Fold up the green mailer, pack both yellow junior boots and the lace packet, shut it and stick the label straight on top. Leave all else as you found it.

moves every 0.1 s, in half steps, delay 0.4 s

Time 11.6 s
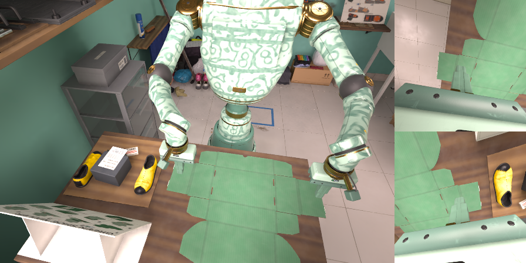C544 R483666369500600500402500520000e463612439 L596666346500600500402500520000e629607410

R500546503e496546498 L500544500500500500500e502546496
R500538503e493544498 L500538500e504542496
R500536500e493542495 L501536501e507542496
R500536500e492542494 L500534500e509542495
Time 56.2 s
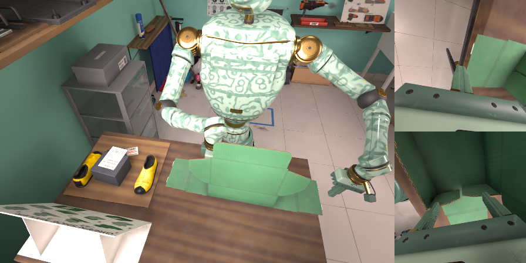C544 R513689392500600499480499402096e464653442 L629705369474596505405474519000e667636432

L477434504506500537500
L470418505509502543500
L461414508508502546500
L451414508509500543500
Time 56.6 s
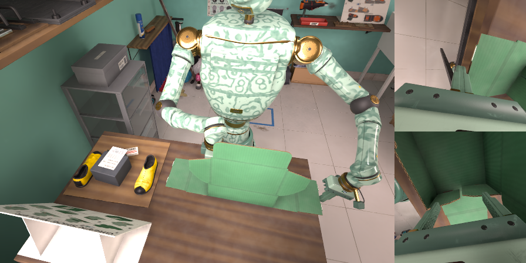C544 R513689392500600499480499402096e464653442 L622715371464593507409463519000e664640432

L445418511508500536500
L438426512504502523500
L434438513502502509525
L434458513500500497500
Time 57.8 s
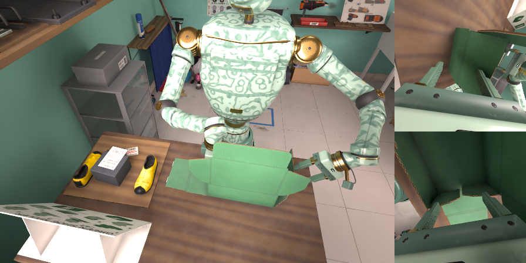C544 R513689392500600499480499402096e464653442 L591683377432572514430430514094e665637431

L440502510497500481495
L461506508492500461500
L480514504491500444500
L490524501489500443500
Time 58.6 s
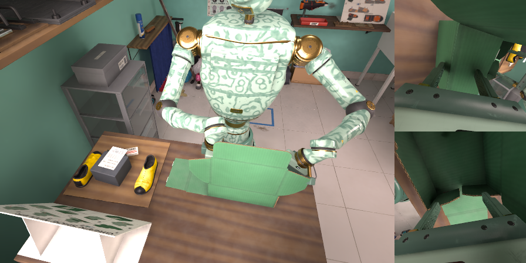C544 R513689392500600499480500402096e464653442 L570690381459591508411458518069e652640419

L509556498474496480485
L513550497473498484500
L510544499474500488500
R500514500500500500500 L510524499482500492500
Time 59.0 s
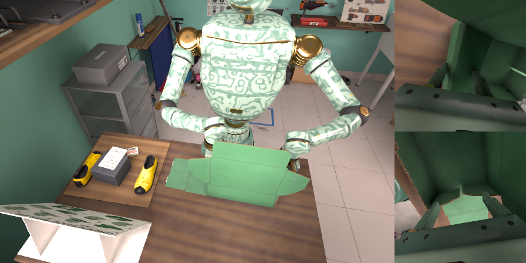C544 R513689392500600500480500402096e464653441 L571699381485599493403487520055e644643415

L509508498493498495474
L513502497499500496500
L516500497500500497490
L516498497499500496490
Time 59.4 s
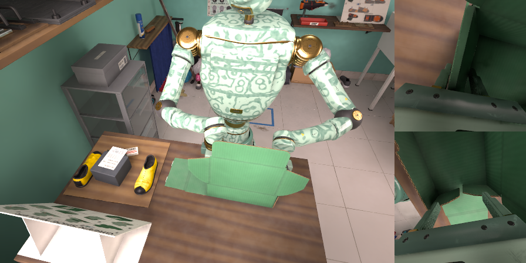C544 R513689392500600500480500402096e464653441 L573707381494597476402499520040e644647418

L513498497499500496492
L510500496499500499486
L503500497
hold
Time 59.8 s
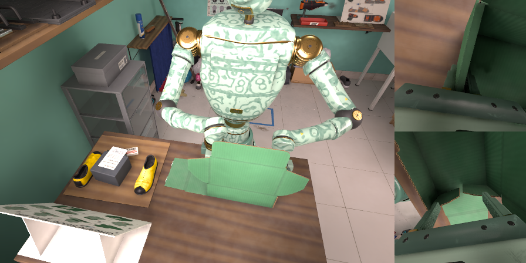C544 R513689392500600500480500402096e464653441 L575707380495597475402500520016e645647419

hold
L501502499500498497507
L500504500
L500512500
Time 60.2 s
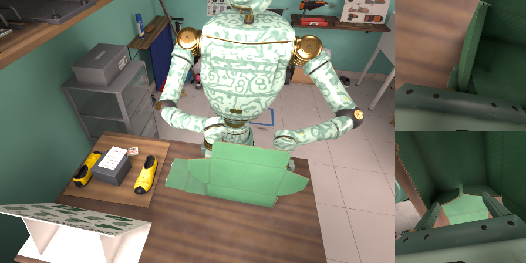C544 R513689392500600500480500402096e464653441 L576707380495597475402501520009e646646419

L500522500
L500530500499500499507
L500536500
hold
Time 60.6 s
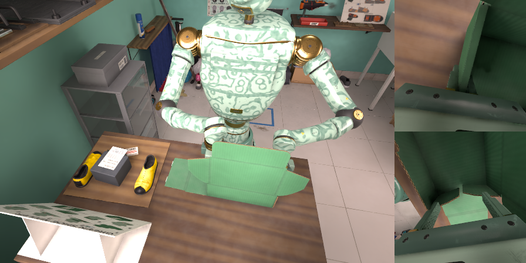C544 R513689392500600500480500402096e464653441 L576707380496597474402501520010e646646419

L500532500
hold
L500532500499498499536
hold
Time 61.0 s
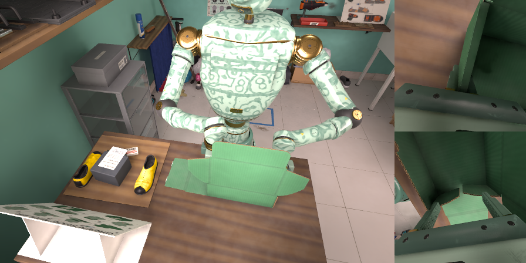C544 R513689392500600500480500402096e464653441 L576708380496597475402501520010e645647419

hold
hold
L500528497495498497500
L506524495492498488500
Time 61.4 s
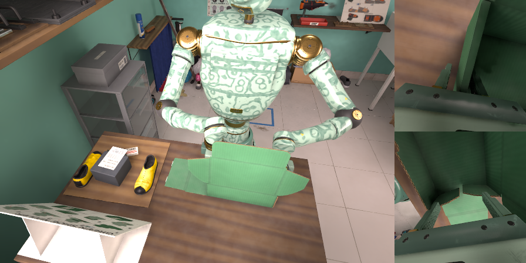C544 R513689392500600500480500402096e464653441 L576708381496597476402501520046e645647419

L512522492491498478500
L516526491490500474500
L517528493490498471500
L513530494493498480500
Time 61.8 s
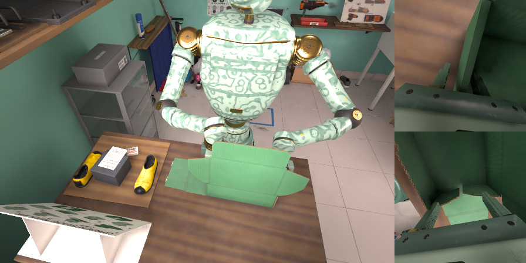C544 R513689392500600500480500402096e464653441 L577708380501597475402506520046e644647418

L504530496
hold
hold
L486516499499498520496
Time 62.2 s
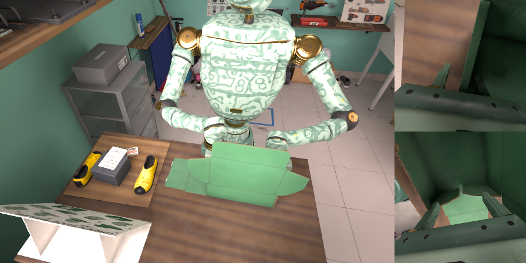C544 R513689392500600500480500402096e464653441 L579708380514595472404520521046e640648416

L474502501503498540488
L483498499501498528500
R500510500 L493500498496498511466
R500488500 L497502497497500503500
R499466499500504500495
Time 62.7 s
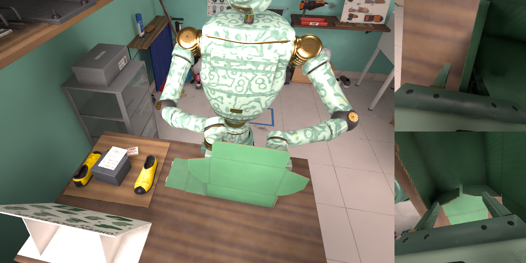C544 R513689392500600500480500402095e464653441 L577708380503597475403509521033e644647418

R471470494500524500500
R437490492500546500480
R421500489500556500500 L499502493
R421500489500558500481 L498504486499498501500
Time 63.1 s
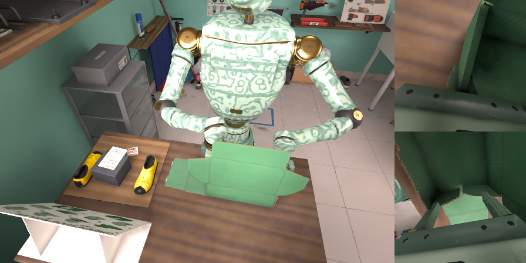C544 R513687392500600500480500402094e463650439 L575708380495597475402500520009e646647419

R424500490500558500500 L498504480
R424504490500556500480 L497504481
R424512495500556500500e464498529 L496504480500498500500
R425520500500558500481e467504532 L497506481
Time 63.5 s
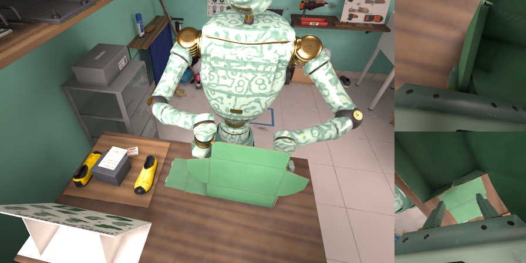C544 R500684390500600500447500415056e452646443 L575708379495597475402500520009e645647419

R432530504500558500500e471506534 L499506490
R437540507501556501488e475512535
R441544512501556501500e479514537
R442548513500558500500
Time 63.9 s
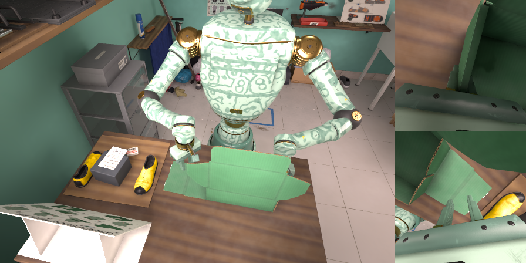C544 R481686389500600499413500451012e443645449 L574708374495597475402500519009e643647417

R444550515500558500500
R448546514500552500500
R470528508500532500500
hold
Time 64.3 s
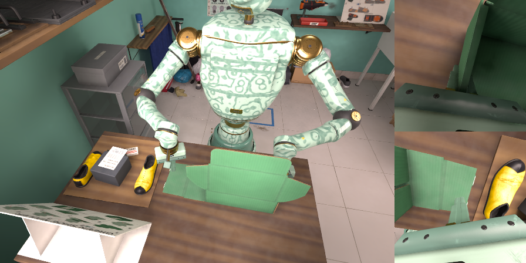C544 R467696391500600500400500493000e438648457 L574708374495597475402500519009e643647417

hold
hold
hold
hold
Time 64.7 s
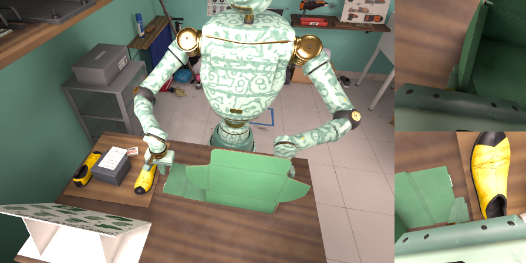C544 R460702394501600500402500518000e436649461 L574708374495597475402500519009e643647417

hold
hold
R501500499
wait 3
R500526503499502501500
R497548505
R497544505
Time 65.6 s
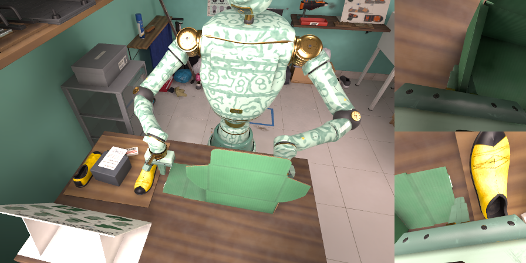C544 R461702393500600500402500518000e436649461 L574708374495597475402500519009e643647417

R500526503
R508512501 L500506500500498500500
R514508498
R523506496
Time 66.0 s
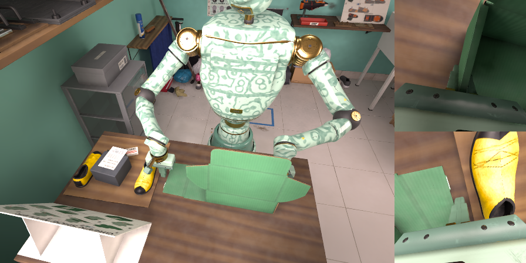C544 R460710394500600500402500519000e438652463 L574708374495597475402500519009e643647417

R529504496
R521492497499500493500
R514480498498502483500
R514470498494500463500
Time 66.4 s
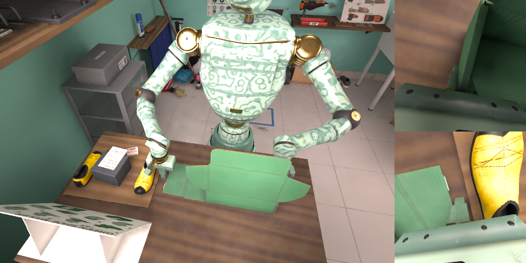C544 R462710394499600500402499519000e439653462 L574708374496597475402500518009e643647417

R517468498491500447500
R524464497490500440500e487508533
R533464495489500443500
R546468492490500453500
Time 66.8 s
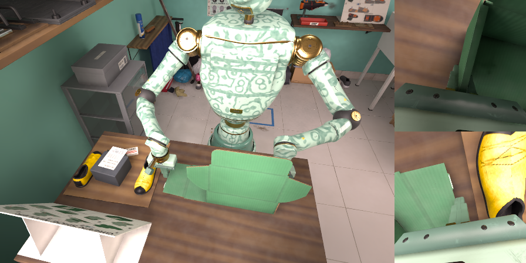C544 R464706393517598497403517519000e437652464 L575708374496597475402501518009e643647417

R556470491494500466500
R559464491
R540454494500500500500
R521468497501500504500
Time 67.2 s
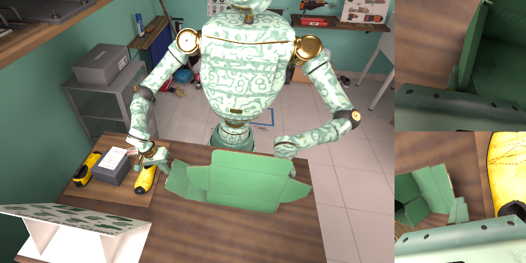C544 R468698392549587490415550516000e435653470 L575708374496597475402501518009e643647417

hold
R501498499
hold
hold
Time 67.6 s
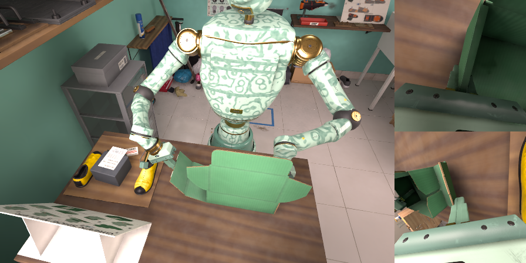C544 R477691391553584489417554516000e435652468 L575708374496597475402501518009e643647417

R523472496501500504500
R544448493502500509520
R549446492501500504500
R544460493499500496540
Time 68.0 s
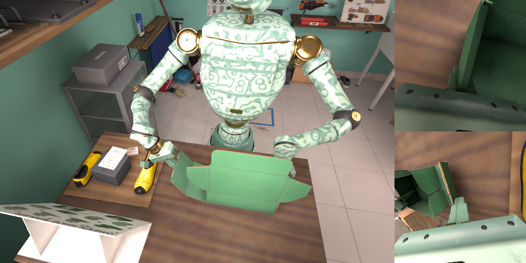C544 R478690391553584489417554516000e435652467 L575708374496597475402501518009e643647417

R543480491497500484540
R547498490496500474540e527530503
R555518489493500468534e536546511
R563530490493500468500e545550511
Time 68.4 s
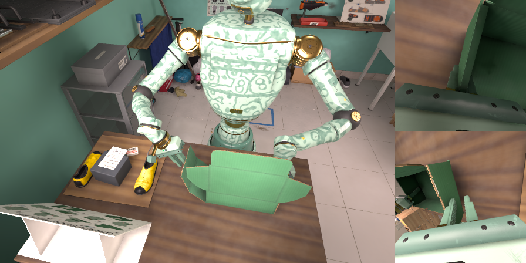C544 R488680389553584489417554516059e435649462 L575708374496597475402500518009e643647417

R570528489496500477494
R576520486498500491480
R570510489501500507500
R557502489503500521495
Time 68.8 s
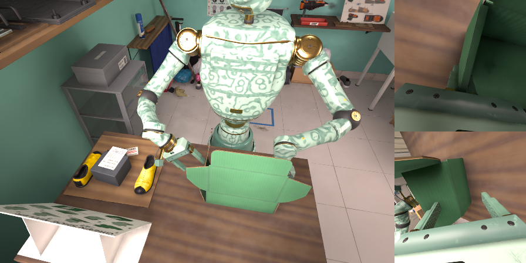C544 R498683387568572487430570514094e443657463 L574708374496597475402500518009e643647417

R539504492506500540500
R520514498511500555500
R510524499511500557500e531468441
R504534499508500554496
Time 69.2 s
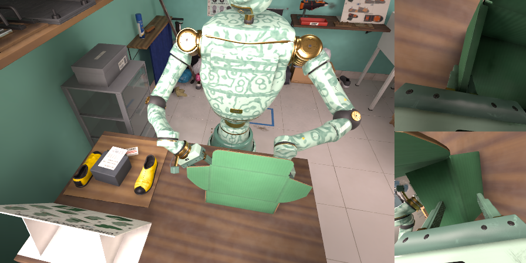C544 R514686384564576488425565514068e451659457 L574708374496597475402500518009e643647417

R499542499500502548500
R494546500492504542490
R493548501487504533500
R491550502483502529490
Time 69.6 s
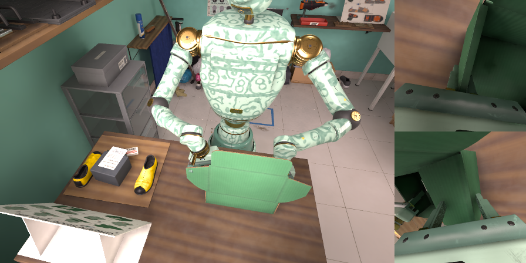C544 R516691383532594494407533518064e457652444 L574708374496597475402500518009e643647417

R486546502478502527486
R487542503479502521500 L497506503499500501537
R493526501487500512500
hold
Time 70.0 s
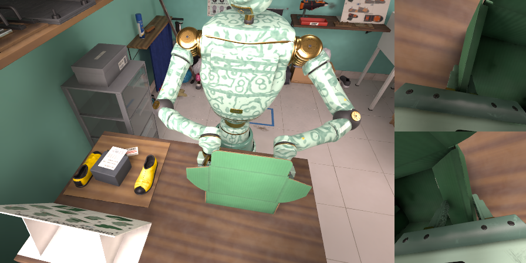C544 R514702384503598482402506519041e461654443 L575708374496597475402500518009e643647417

R499500501499500501500 L499504501
R496500501500500500474
R487498503501500501500
R480498504501500504490
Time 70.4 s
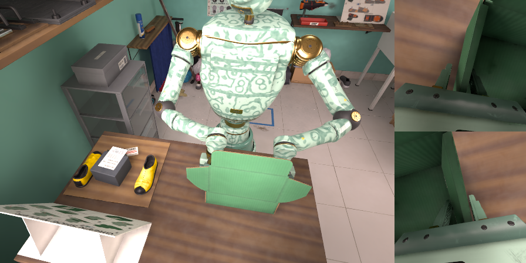C544 R513706384495597475402500519041e462657446 L574708374495597475402500518046e643647417

R484498503501500507490 L501506501500500500500
R489498499501500507491 L503504500
R490498498501500504483
hold
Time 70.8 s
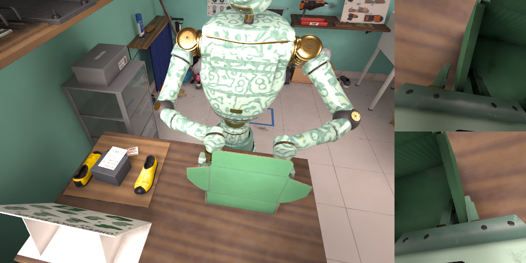C544 R511706385496597474402500519021e460657447 L574708374495597475402500518046e643647417

hold
R500502500500502503497
R500504500
R500512500
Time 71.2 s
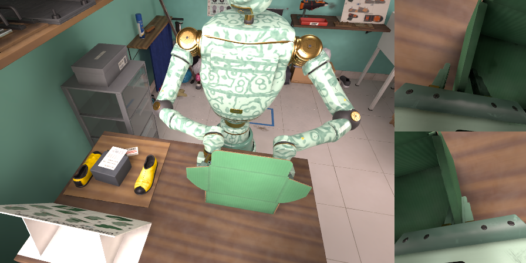C544 R510705385494597474402499518009e460656447 L574708374496597475402500518046e642647417

R500520500500500503507
R500528500
R500532500501502501507
R500532500
hold
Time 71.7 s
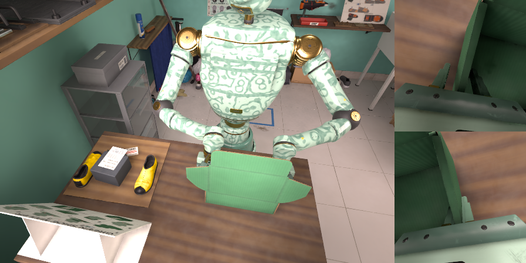C544 R510706385494596474402499519010e460657447 L574708374496597475402500518046e642647417

hold
R499528499500500503536
hold
R499526499497502503500
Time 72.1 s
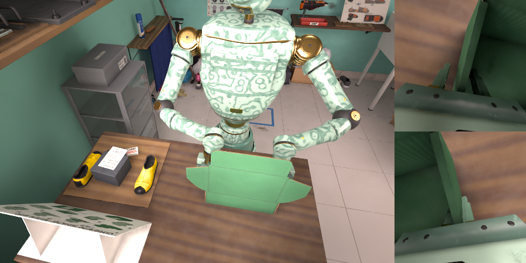C544 R510707385495597475402499519010e460657447 L574708374496597475402500518046e642647417

hold
R499526499497502505500 L503506497499502499500
R493522498499502514500 L510514494497502487500
R486520499500502524500 L518524490496502477500
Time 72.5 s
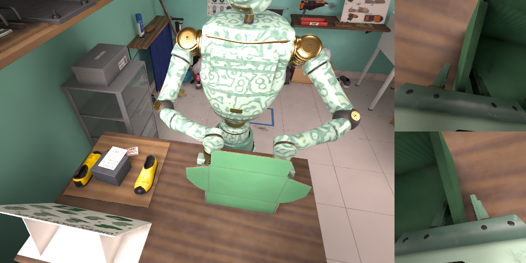C544 R510707385495597476402499518046e460657447 L574708374496597475402500518046e642647417

R482522497501500528500 L520526490495500473500
R483526499501500528500 L523528490495500473500
R487526498500502521500 L516530491497500481500
hold
hold
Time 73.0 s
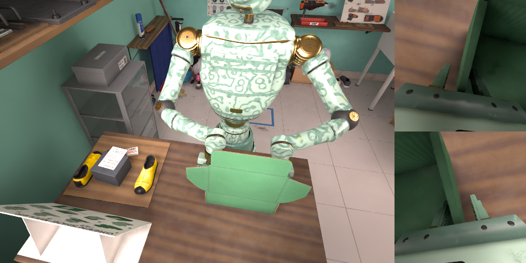C544 R508707385483596478403487518046e464656444 L577708374509596472403514519046e639647415

R513506494493502480494 L489508494501500523494
R526480490488502460500 L478482496503500543500
R516440488489500472500 L483452493501500531500
R505408493495500491500 L493428495
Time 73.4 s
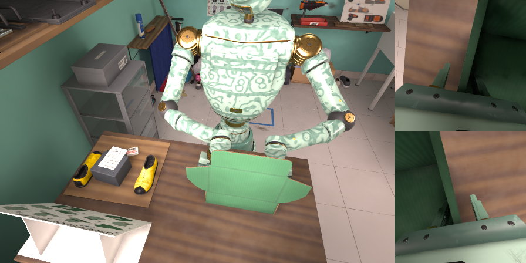C544 R507707386476595480404480518046e465656443 L578708374515595472404521519046e637647414

R495398494 L499422496
R486406493499500501503 L500426494
R457430503500500500500 L502426493
R425454515501500501512 L505426493499504501500
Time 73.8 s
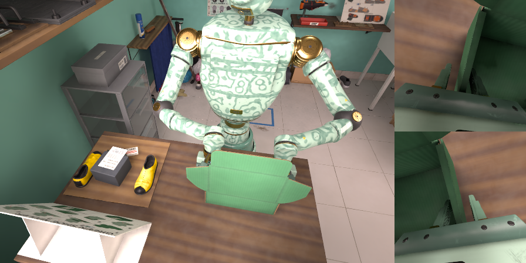C544 R510695384495597475402500519040e459654444 L575699373495597475402500519040e644643415

R408476523507500505500 L512428495495524507500
R404490524512500511511 L521430497494546511504
R404494524515500514500 L530432495491556514500
R401496524518500514512e454474527 L533434495489558515504
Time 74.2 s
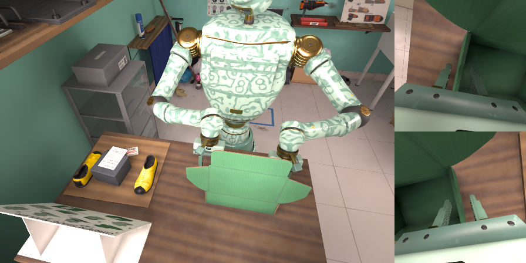C544 R501680384495596474402500519055e450645443 L575683371494596474402500520040e646636412

R398502518519500515500e463480525 L533434495489558515500
R399508512519500515512e470482521 L533434495489558512504
R399512506517500517500e476486518 L533436495489558512500
R399512504516500515500 L530434492489558515504
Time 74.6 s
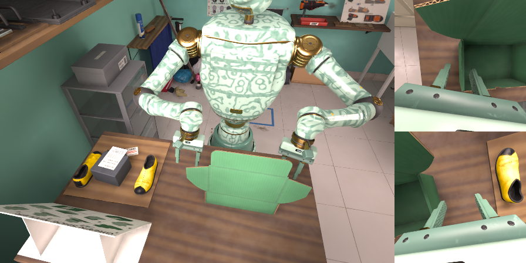C544 R480678390487598484402490518078e438639450 L581667370474593474418493556048e658629418

R401514502516500515500 L517436483489558515500
R408512501516500515500 L503440470489558515504
R442508501 L481456458491556514500
R482502500503500503503 L465470448491556514500
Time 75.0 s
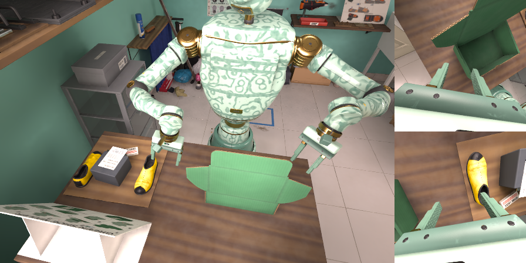C544 R460680392477597495404478516090e432636454 L587654368457588481446491584056e666624424

R499500501 L457476445488558513500
L459478451488552513500
L472488471493532507500
hold
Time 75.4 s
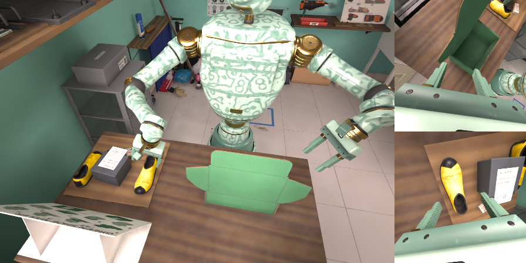C544 R444682392470595504406469514093e431635455 L585642359440580501493494600060e656623414

hold
L503500500500498500500
hold
hold
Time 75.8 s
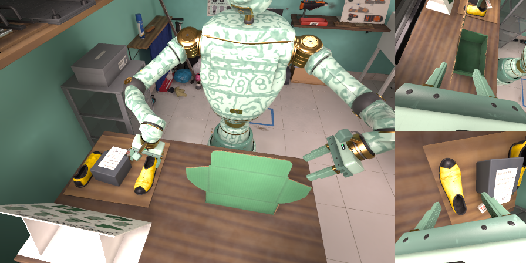C544 R444682392470595504406469514093e431635455 L579639352437577513520500598060e644622406

hold
hold
L503500503
R499500501 L503500503
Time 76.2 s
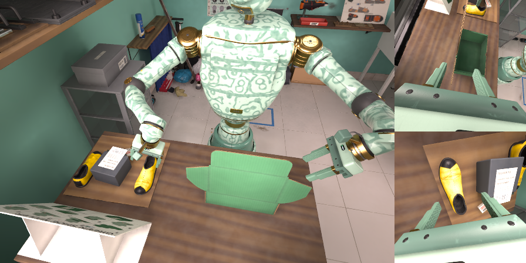C544 R444682392470595504406469514093e431635455 L579639352437577512519500598060e644622406

hold
L500498503
hold
hold
R500532506 L472536498500500500497
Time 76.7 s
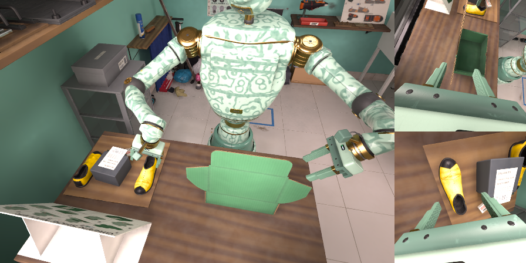C544 R444682392470595504406469514093e431635455 L579639353437577512519500598060e645622406

R499564508 L444574496500500500496
R499576508500498500500 L431588497
R501572507e516542515 L436580497499500501460
R501554507 L462550499499500501460
R502536506 L487516501500498500474
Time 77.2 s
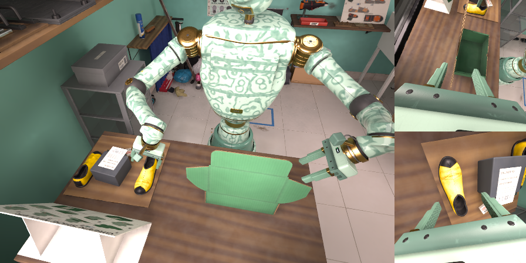C544 R444691393469595505406469514093e432639457 L571650352437577513519500598056e641627406

R501516504
R500504503
hold
R500500500500500500460
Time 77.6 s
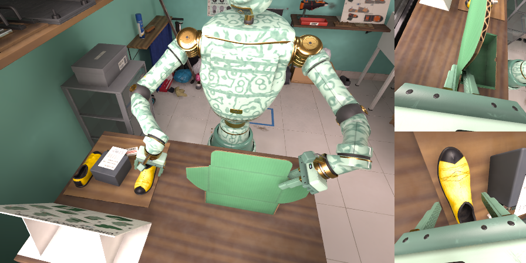C544 R444702394469595505406469513093e435645459 L564658352437576512519500598016e635633405

R500498500500500500460
R500498500500500500460
R503500500500500500460
R501500501500500500490
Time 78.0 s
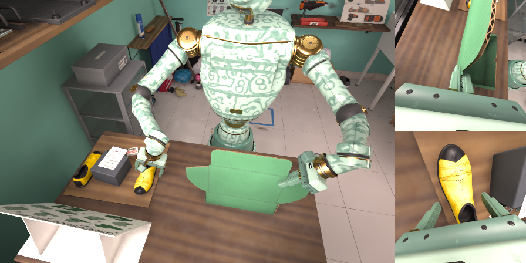C544 R444702394469595504406469513066e435645459 L564658352437576512519500598003e636633406

R501500501499500499490
R500500500499500499490
R501500501500500500490
R501500501500500500490
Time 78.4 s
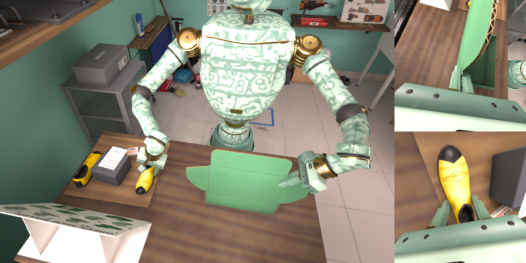C544 R444702394469595504406469513046e435645459 L564658352437576513519499598003e635633405

R500500500500500500490
R500500500501500499490
R501500501500500497490
R501500501499500499490
